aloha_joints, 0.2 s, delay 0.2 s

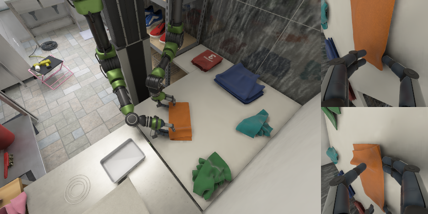R joints 12 -11 79 92 -62 70, 472 -119 895, 42 52 -75, -47 -58 -66, 36, tips 0 -27 145, 12 26 146, -12 26 146. L joints -58 -5 90 -2 -86 110, 322 5 894, 42 52 -74, -47 -58 -67, 37, tips 0 27 146, 12 -26 147, -12 -26 146. Torso joints 809. Base. Camera 765 -378 1710, -47 32 -82, 59 81 -2
[-1.016, -0.086, 1.574, -0.031, -1.503, 1.914, 0.29, 0.000, 0.027, 0.146, 0.012, -0.026, 0.147, -0.012, -0.026, 0.146, 0.204, -0.192, 1.387, 1.606, -1.077, 1.219, 0.29, 0.000, -0.027, 0.145, 0.012, 0.026, 0.146, -0.012, 0.026, 0.146, 0.809, 0.000, 0.000, 0.000]

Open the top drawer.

[-1.091, -0.076, 1.620, -0.007, -1.545, 1.987, 0.29, 0.000, 0.027, 0.146, 0.012, -0.027, 0.147, -0.012, -0.026, 0.147, 0.301, -0.241, 1.502, 1.513, -1.162, 1.309, 0.29, 0.000, -0.027, 0.145, 0.012, 0.026, 0.146, -0.012, 0.026, 0.146, 0.809, 0.000, 0.000, 0.000]
